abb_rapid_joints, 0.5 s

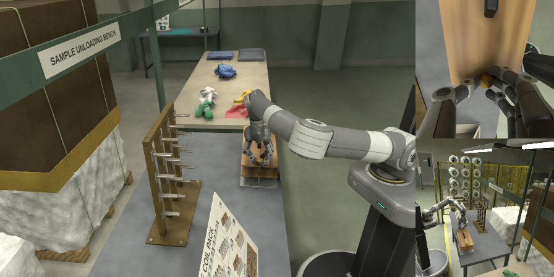R joints -9 71 -88 109 37 100 77, 389 -365 155, -7 3 -100, -90 44 8, 26, tips 0 -21 175, 30 15 176, 0 28 179, -30 13 176. Torso joints 761. Base. Camera 895 624 902, -23 -84 -50, -95 29 -5
MoveAbsJ [-9.1,70.8,-88.2,108.9,37.0,100.4,77.3], vmax, fine, tool0;
g_MoveTo 25.7;
Set_thumb [0.0,-21.4,175.3];
Set_index [30.3,15.0,176.1];
Set_middle [0.0,27.6,179.2];
Set_ring [-30.3,13.5,175.9];
Set_torso [760.6];
Set_base [0.0,0.0,0.0];

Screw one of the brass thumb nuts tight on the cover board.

MoveAbsJ [-6.8,77.5,-93.0,108.5,37.4,113.0,105.1], vmax, fine, tool0;
g_MoveTo 10.4;
Set_thumb [0.0,-14.1,173.3];
Set_index [30.3,15.3,176.4];
Set_middle [0.0,11.6,174.2];
Set_ring [-30.3,13.7,176.0];
Set_torso [759.4];
Set_base [-0.1,0.0,0.0];
